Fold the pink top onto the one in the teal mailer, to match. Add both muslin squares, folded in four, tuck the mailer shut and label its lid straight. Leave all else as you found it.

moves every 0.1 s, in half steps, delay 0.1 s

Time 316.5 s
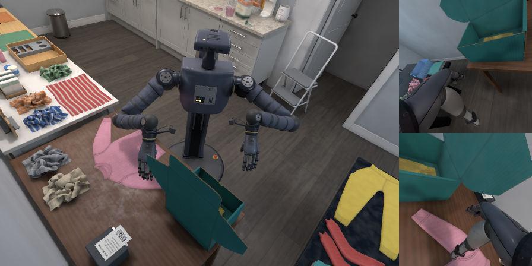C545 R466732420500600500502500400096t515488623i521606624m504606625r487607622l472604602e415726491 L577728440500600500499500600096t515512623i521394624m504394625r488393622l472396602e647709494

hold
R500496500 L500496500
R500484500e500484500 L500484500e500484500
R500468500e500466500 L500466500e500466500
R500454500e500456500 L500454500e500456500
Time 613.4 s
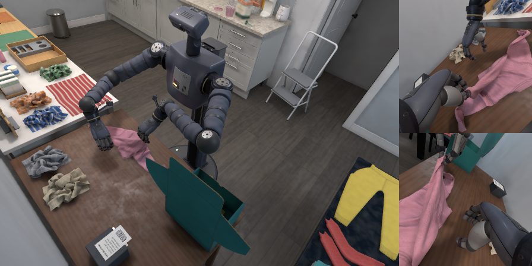C545 R402742462504600503561500421047t515516624i521578625m504578625r487578621l472580609e389706555 L452727464497600504584500554000t517451622i520436625m505455624r487449622l472447610e524670411

hold
hold
hold
L502500499
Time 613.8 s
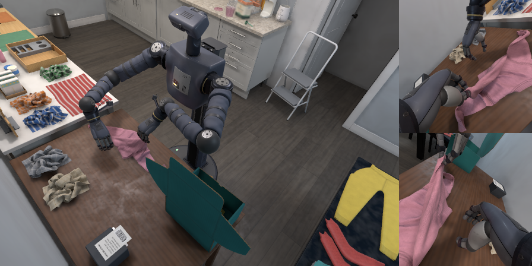C545 R402742462504600503561500421047t515516624i521578625m504578625r487578621l472580609e389706555 L452727463497600504584500554000t517451622i520436625m505455624r487449622l472447610e524669411

hold
L500500500
hold
L500500500
R521508496500502500500
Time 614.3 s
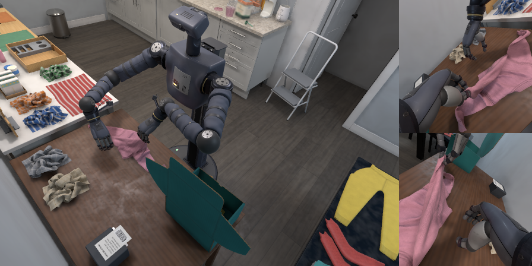C545 R402742462504600503561500421047t515516624i521578625m504578625r487578621l472580609e389706555 L452727463497600504584500554000t517451622i520436625m505455624r487449622l472447610e524670410

R557524489499506503500
R583536483499508503500
R589540482499508503500
R572540486499506503500
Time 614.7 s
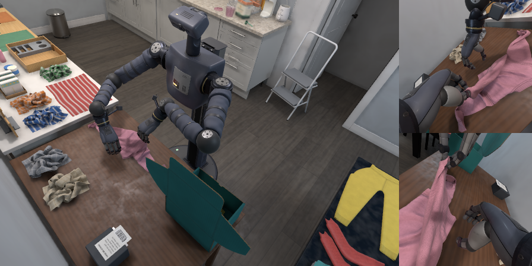C545 R415748459503600503558500418047t515516624i521578625m504578625r487578621l472580609e391710554 L452727463497600504584500554000t517451622i520436625m505455624r487449622l472447610e524670410

R538540494
R512538501502502499500
R505540502503500501500
R504530500
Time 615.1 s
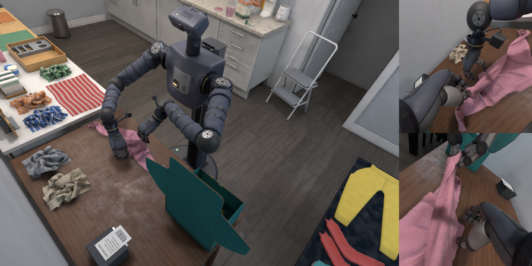C545 R422758458502600503556502417047t515516624i521578625m504578625r487578621l472580609e396715553 L452727463497600504584500554000t517451622i520436625m505455624r487449622l472447610e524670410

hold
hold
hold
R498500501
R498502501
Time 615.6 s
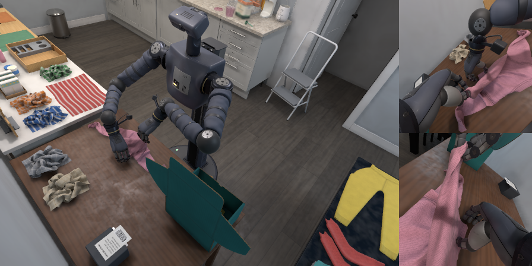C545 R423759458502600504556502417047t515516624i521578625m504578625r487578621l472580609e396716553 L452727463497600504584500554000t517451622i520436625m505455624r487449622l472447610e524670410

R501506502
R501506502
R500504500
R500504500
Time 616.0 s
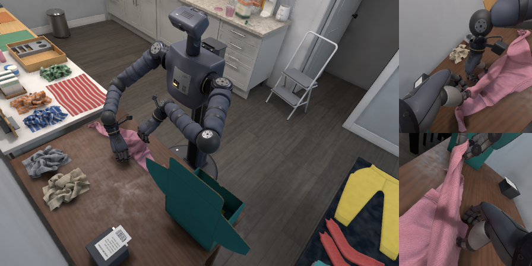C545 R423760458502600503556502417047t515516624i521578625m504578625r487578621l472580609e396716553 L452727463497600504584500554000t517451622i520436625m505455624r487449622l472447610e524670410

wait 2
Rt500505500i500496500m500496500r500495500l500495500
hold
R499504503t500505500i500496500m500496500r500495500l500495500
Rt500504500i500496500m500496500r500495500l500495500
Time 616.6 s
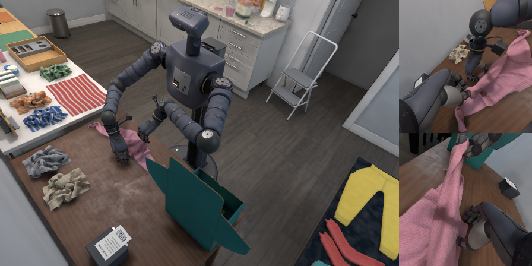C545 R423760458502600503556502417042t515518624i521575625m504575625r487574622l472576609e396716553 L452727463497600504584500554000t517451622i520436625m505455624r487449622l472447610e524670410

Rt500504500i500496500m500496500r500495500l500495500
R500504500t500504500i500496500m500496500r500495500l500495500
Rt500505500i500496500m500496500r500495500l500495500
R502506499t500505500i500496500m500496500r500495500l500495500
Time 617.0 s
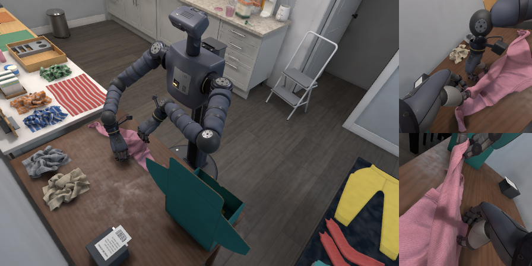C545 R422760458501600504556502417034t515521624i521569625m504570625r487568622l472570609e396716553 L452727463497600504584500554000t517451622i520436625m505455624r487449622l472447610e524670410

Rt500505500i500496500m500496500r500495500l500495500
R500506500t500506500i500496500m500496500r500495500l500495500
Ri500496500m500496500r500495500l501495500
Rt500507499i500496500m500496500r500495500l501495500
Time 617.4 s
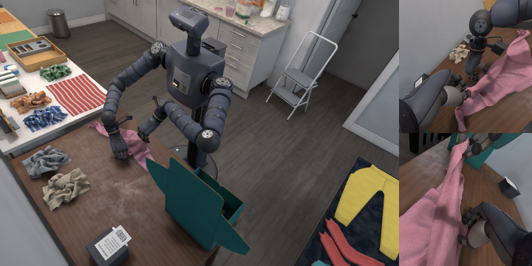C545 R422760458501600504556502417026t515523625i521565625m504565625r487562622l472564609e396716553 L452727463497600504584500554000t517451622i520436625m505455624r487449622l472447610e524670410

Rt500507499i500496500m500496500r500495500l500495500
Ri500496500m500496500r500495500l500495500
Rt500505500i500496500m500496500r500495500l500495500
Rt500505500i500496500m500496500r500495500l500495500
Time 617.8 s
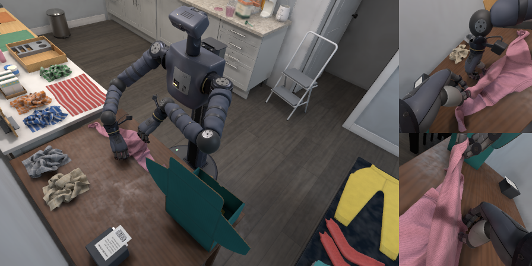C545 R422760458501600504556502417017t515528624i521560625m504560625r487555622l472557609e396716553 L452727463497600504584500554000t517451622i520436625m505455624r487449622l472447610e524670410

Rt500505500i500496500m500496500r500495500l500495500
Rt500506500i500495500m500496500r500494500l500495500
Rt500506500i500495500m500496500l500496500
Rt500507500i500495500m500495500
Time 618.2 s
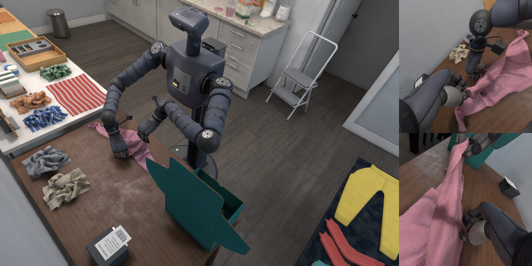C545 R422760458501600504556502417008t514532625i521555625m504555625r487549622l472551609e396716553 L452727463497600504584500554000t517451622i520436625m505455624r487449622l472447610e524670410

Rt501503499i500495499m500495500
Ri500494499m500495500
R502506499m500495500
Rt502519494i499493497m500497498
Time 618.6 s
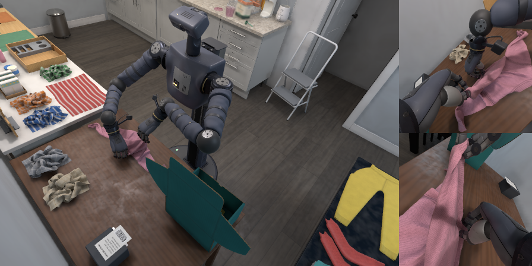C545 R422760458501600503556502417002t515533625i521550625m504549626r487547622l472549609e396716553 L452727463497600504584500554000t517451622i520436625m505455624r487449622l472447610e524670410

R501506502t504535486i498486493m500494496
Rt506545476i498480488m501491493
Ri497478488
hold
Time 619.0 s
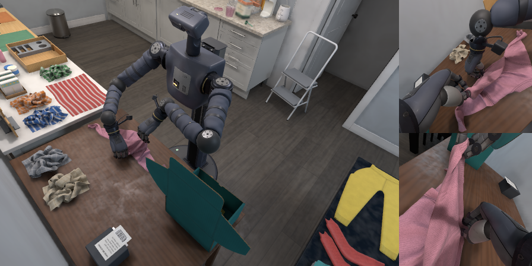C545 R422760458501600503556502417000t515539624i523551626m504549625r487547622l472549609e396716553 L452727463497600504584500554000t517451622i520436625m505455624r487449622l472447610e524670410

R501506502i497476488
Rt506539477
R501508502
Ri497475487
R499508503
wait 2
R499506503
hold
R499508503
hold
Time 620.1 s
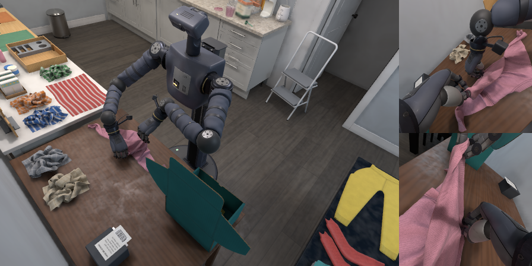C545 R422760458502600503556502417000t515540624i522552626m505551625r487547622l472549609e396716553 L452727463497600504584500554000t517451622i520436625m505455624r487449622l472447610e524670410

R498508505
hold
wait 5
R490492503502506499500
R480482505501514497500
